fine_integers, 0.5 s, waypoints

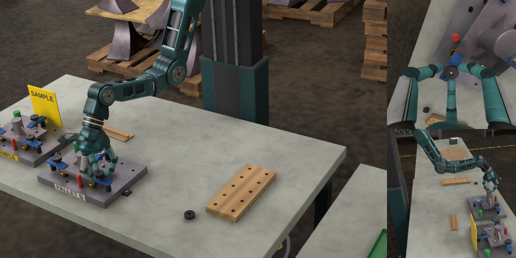R 549 -79 86, 0 0 -100, -100 -4 0, 36, tips 0 -29 152, 23 13 152, -21 12 151. Base. Camera 1514 1020 1080, -68 -51 -52, -56 82 -8
54909,-7949,8642,22633,-21746,-13,3573,0,-2853,15226,2275,1313,15223,-2052,1185,15145,0,0,0

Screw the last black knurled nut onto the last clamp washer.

54902,-7954,9735,22699,-21715,45,4247,0,-3023,15217,2531,1473,15257,-2580,1459,15252,45,-1,4
